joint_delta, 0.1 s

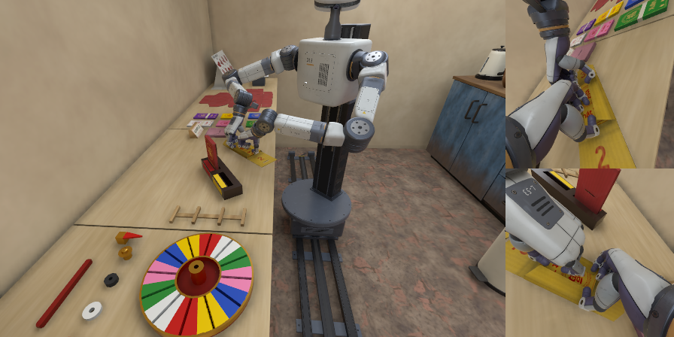R joints 60 50 -78 117 43 -67 75, 505 -132 8, -11 21 -97, 99 1 -11, 21, tips 17 21 107, 17 71 108, 6 43 74, -10 40 66, -21 39 60. L joints 57 23 -70 92 80 -58 -30, 500 -58 6, 1 -10 -99, -5 99 -11, 12, tips 17 -28 107, 17 -66 108, 7 -44 75, -10 -40 66, -21 -39 59. Torso joints 614. Base. Camera 1094 689 525, -53 -65 -54, -76 65 -4

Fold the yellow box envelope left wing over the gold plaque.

R497497497490507504495502i499503503m500500500r500500500l500500499 L485499505484518513465500t500500500i500500500m500500500r500500500l500500500 B500500500
